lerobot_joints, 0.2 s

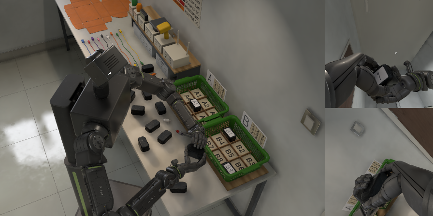R joints 38 51 -62 121 27 -13 133, 470 -12 1067, -2 100 1, 96 2 -26, 74, tips 13 -4 105, 18 82 105, 3 83 105, -11 82 102, -23 78 91. L joints 36 37 -64 89 17 56 59, 461 9 1063, 0 -100 0, -26 0 -96, 43, tips 13 -10 104, 17 -66 105, 3 -66 105, -11 -66 102, -23 -67 92. Torso joints 781. Base. Camera 543 -971 2370, -16 66 -73, 97 25 1
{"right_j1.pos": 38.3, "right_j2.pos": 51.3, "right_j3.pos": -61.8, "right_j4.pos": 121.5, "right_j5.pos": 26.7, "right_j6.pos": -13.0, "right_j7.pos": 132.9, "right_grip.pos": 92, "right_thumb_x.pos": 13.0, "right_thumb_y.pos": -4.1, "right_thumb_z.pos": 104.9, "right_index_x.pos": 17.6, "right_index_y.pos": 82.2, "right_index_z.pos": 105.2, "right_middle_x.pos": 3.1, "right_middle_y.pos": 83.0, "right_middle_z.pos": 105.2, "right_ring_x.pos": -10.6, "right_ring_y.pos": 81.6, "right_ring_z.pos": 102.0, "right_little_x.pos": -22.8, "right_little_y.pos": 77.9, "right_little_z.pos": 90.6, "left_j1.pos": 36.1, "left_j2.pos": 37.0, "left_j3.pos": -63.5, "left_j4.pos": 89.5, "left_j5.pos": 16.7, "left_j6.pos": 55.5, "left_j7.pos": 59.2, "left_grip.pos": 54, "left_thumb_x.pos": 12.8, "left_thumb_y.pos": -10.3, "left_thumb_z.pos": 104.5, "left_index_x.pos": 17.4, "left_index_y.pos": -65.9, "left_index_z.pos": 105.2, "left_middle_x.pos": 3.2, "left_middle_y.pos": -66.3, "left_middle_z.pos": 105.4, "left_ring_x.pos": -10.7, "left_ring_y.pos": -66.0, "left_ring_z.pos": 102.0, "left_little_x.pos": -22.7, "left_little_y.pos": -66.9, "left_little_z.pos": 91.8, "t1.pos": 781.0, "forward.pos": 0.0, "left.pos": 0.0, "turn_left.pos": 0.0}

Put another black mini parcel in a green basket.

{"right_j1.pos": 38.1, "right_j2.pos": 51.1, "right_j3.pos": -61.6, "right_j4.pos": 121.6, "right_j5.pos": 26.5, "right_j6.pos": -13.2, "right_j7.pos": 132.8, "right_grip.pos": 75, "right_thumb_x.pos": 12.0, "right_thumb_y.pos": -0.1, "right_thumb_z.pos": 105.9, "right_index_x.pos": 17.6, "right_index_y.pos": 79.3, "right_index_z.pos": 106.2, "right_middle_x.pos": 3.1, "right_middle_y.pos": 81.0, "right_middle_z.pos": 105.2, "right_ring_x.pos": -10.6, "right_ring_y.pos": 80.6, "right_ring_z.pos": 102.0, "right_little_x.pos": -23.0, "right_little_y.pos": 78.9, "right_little_z.pos": 90.6, "left_j1.pos": 36.1, "left_j2.pos": 37.1, "left_j3.pos": -63.5, "left_j4.pos": 89.5, "left_j5.pos": 16.8, "left_j6.pos": 55.5, "left_j7.pos": 59.3, "left_grip.pos": 35, "left_thumb_x.pos": 12.8, "left_thumb_y.pos": -14.3, "left_thumb_z.pos": 104.5, "left_index_x.pos": 17.4, "left_index_y.pos": -64.9, "left_index_z.pos": 105.2, "left_middle_x.pos": 3.2, "left_middle_y.pos": -67.3, "left_middle_z.pos": 105.4, "left_ring_x.pos": -9.7, "left_ring_y.pos": -66.0, "left_ring_z.pos": 102.0, "left_little_x.pos": -22.6, "left_little_y.pos": -63.9, "left_little_z.pos": 91.8, "t1.pos": 781.0, "forward.pos": 0.0, "left.pos": 0.0, "turn_left.pos": 0.0}
